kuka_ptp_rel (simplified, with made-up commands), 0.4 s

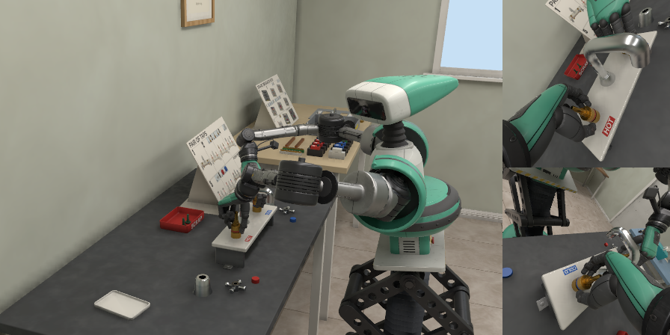R joints 100 39 -93 82 128 -84 -86, 489 -105 107, 0 1 -100, -58 81 1, 35, tips 15 22 124, 23 72 126, 6 72 125, -10 40 66, -21 39 59. L joints 131 52 -127 121 78 -41 40, 486 108 107, -1 0 -100, -83 56 1, 34, tips 14 -23 124, 24 -71 125, 6 -72 125, -10 -40 66, -22 -39 59. Torso joints 215. Base. Camera -2 1510 812, 29 -90 -33, -95 -31 2

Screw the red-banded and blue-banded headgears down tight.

R: PTP_REL {A1 1.57, A2 -14.16, A3 -2.80, A4 -13.44, A5 -3.54, A6 -22.08, A7 -34.00}
R: GRIP(34.8)
L: PTP_REL {A1 -6.01, A2 -9.79, A3 8.55, A4 1.34, A5 -12.97, A6 -29.50, A7 51.11}
L: GRIP(33.9)
